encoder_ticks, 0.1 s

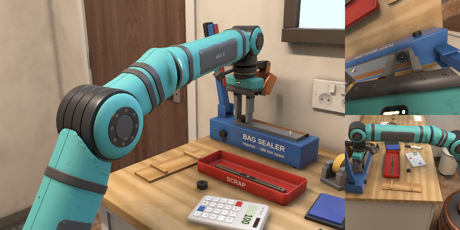R joints -29 29 56 0 95 19, 829 419 99, 0 0 -100, -17 99 0, 35. Base. Camera 246 -423 417, 37 88 -29, 92 -39 -4
1722,2379,2687,2047,3124,2261,35,0,0,2048

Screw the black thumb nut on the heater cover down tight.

1722,2379,2686,2046,3125,1874,0,0,0,2048
